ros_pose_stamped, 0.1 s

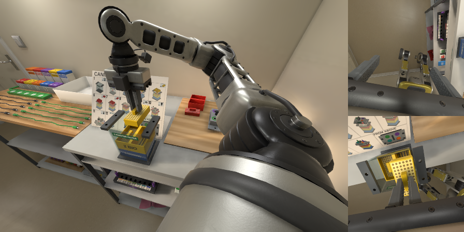R 378 -254 242, -1 0 -100, -93 -36 1, 11. L 362 179 365, 0 0 -100, 0 -100 0, 110. Base. Head -54 38. Camera 91 -70 452, 46 -64 -61, -81 -59 0
right_pose: {position: {x: 0.3776, y: -0.2542, z: 0.2424}, orientation: {x: 0.825, y: -0.565, z: -0.005, w: 0.003}}
right_gripper: {position: 0.0110}
left_pose: {position: {x: 0.3619, y: 0.1787, z: 0.3652}, orientation: {x: 1.000, y: 0.000, z: 0.000, w: 0.001}}
left_gripper: {position: 0.1100}
base: {forward: 0.0000, left: 0.0000, turn_left: 0.000}
head: {pan: -0.943, tilt: 0.662}

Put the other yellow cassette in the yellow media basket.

right_pose: {position: {x: 0.3797, y: -0.2550, z: 0.2316}, orientation: {x: 0.829, y: -0.560, z: -0.003, w: 0.000}}
right_gripper: {position: 0.0000}
left_pose: {position: {x: 0.3615, y: 0.1786, z: 0.3651}, orientation: {x: 1.000, y: 0.000, z: 0.000, w: 0.001}}
head: {pan: -0.942, tilt: 0.662}
